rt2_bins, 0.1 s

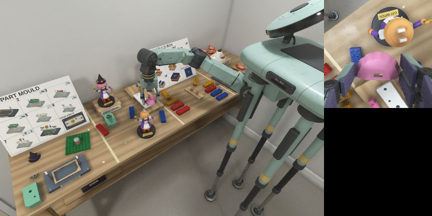R 365 557 203, 0 -1 -100, 32 95 -1, 60. Base. Camera -371 784 840, 69 -27 -67, -37 -93 -1

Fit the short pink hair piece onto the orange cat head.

0 119 138 128 127 128 142 141 128 128 128
